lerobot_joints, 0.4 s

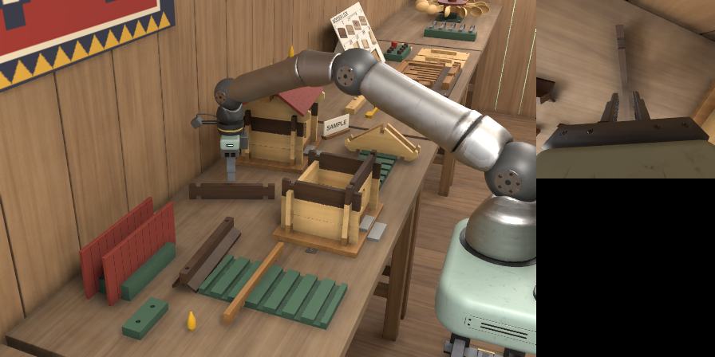R joints 14 64 2 50 -2 65 -36, 723 -159 74, 0 0 -100, 40 -92 0, 24. Torso joints 532. Base. Camera 78 1155 787, 34 -83 -45, -92 -38 1
{"j1.pos": 14.0, "j2.pos": 64.3, "j3.pos": 2.3, "j4.pos": 50.5, "j5.pos": -2.5, "j6.pos": 65.4, "j7.pos": -35.6, "grip.pos": 22, "t1.pos": 532.1, "forward.pos": 0.0, "left.pos": 0.0, "turn_left.pos": 0.0}

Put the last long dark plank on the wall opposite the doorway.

{"j1.pos": 14.1, "j2.pos": 65.2, "j3.pos": 2.3, "j4.pos": 51.0, "j5.pos": -2.5, "j6.pos": 63.9, "j7.pos": -35.7, "grip.pos": 22, "t1.pos": 532.1, "forward.pos": 0.0, "left.pos": 0.0, "turn_left.pos": 0.0}
